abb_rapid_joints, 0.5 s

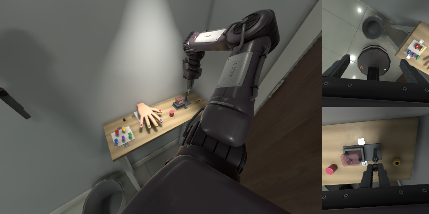R joints 2 126 -36 73 -69 44 94, 283 -701 933, 0 0 -100, -42 -91 0, 11. L joints 149 -8 -136 66 -77 73 145, 512 19 1107, 0 0 -100, 0 -100 0, 110. Torso joints 592. Base. Head -57 41. Camera 100 -74 1310, 41 -62 -67, -83 -55 0
T_ROB_R: MoveAbsJ [2.2,126.0,-36.2,73.2,-68.8,43.8,93.7], vmax, fine, tool0;
T_ROB_R: g_MoveTo 10.8;
T_ROB_L: MoveAbsJ [148.7,-7.6,-136.4,65.6,-76.7,73.5,145.5], vmax, fine, tool0;
T_ROB_L: g_MoveTo 110.0;
Set_torso [591.8];
Set_base [0.0,0.0,0.0];
Set_head [-56.6,41.5];

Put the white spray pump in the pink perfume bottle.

T_ROB_R: MoveAbsJ [4.9,131.2,-30.7,82.3,-72.3,44.0,100.5], vmax, fine, tool0;
T_ROB_R: g_MoveTo 8.0;
T_ROB_L: MoveAbsJ [148.7,-7.7,-136.4,65.5,-76.7,73.5,145.5], vmax, fine, tool0;
Set_base [0.0,0.1,0.0];
Set_head [-56.5,41.4];
